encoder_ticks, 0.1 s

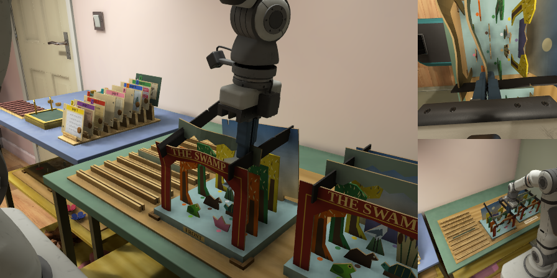R joints 11 15 121 8 45 -109, 475 -57 177, 0 10 -100, 100 5 1, 3. Torso joints 475. Base. Camera 21 -421 411, 67 66 -34, 70 -71 -1
2170,2218,3430,2138,2559,803,3,475,0,0,2048

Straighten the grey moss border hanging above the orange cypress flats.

2167,2216,3431,2131,2558,812,5,475,0,0,2048
